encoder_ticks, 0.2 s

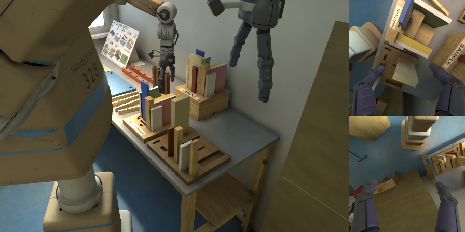R joints 136 4 -112 78 -84 48 68, 392 -122 576, 0 0 -100, 0 100 0, 126, tips 0 -74 146, 0 74 147. L joints 90 71 -115 91 -66 0 -13, 324 514 251, 0 0 -100, 55 83 0, 101, tips 0 59 146, 0 -58 147. Torso joints 761. Base. Camera 185 -550 779, 14 83 -55, 99 -15 1
3590,2094,775,2939,1088,2591,2817,126,0,-74,146,0,74,147,3077,2852,745,3080,1298,2044,1895,101,0,59,146,0,-58,147,761,0,0,2048

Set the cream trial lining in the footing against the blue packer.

3590,2094,776,2939,1088,2591,2817,126,0,-74,146,0,74,147,3066,2775,738,3033,1314,2059,1755,102,0,60,146,0,-59,146,761,0,0,2048
